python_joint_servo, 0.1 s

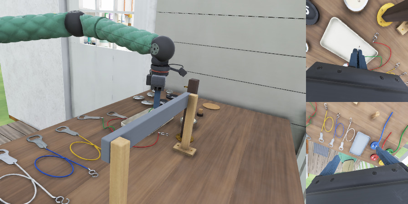R joints 150 64 -125 115 -60 99 -134, 592 -389 352, 0 0 -100, 0 -100 0, 110. L joints 102 15 -107 66 106 -83 35, 953 -3 85, 0 0 -100, -23 -97 0, 3. Torso joints 557. Camera 827 -702 348, 15 93 -33, 99 -12 9
right.servo_j([2.617, 1.117, -2.178, 2.008, -1.050, 1.729, -2.344])
right.gripper.move(0.110)
left.servo_j([1.786, 0.259, -1.864, 1.154, 1.856, -1.441, 0.615])
left.gripper.move(0.003)
torso.move(0.557)

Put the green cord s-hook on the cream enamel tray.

left.servo_j([1.778, 0.262, -1.865, 1.151, 1.850, -1.436, 0.609])
left.gripper.move(0.000)
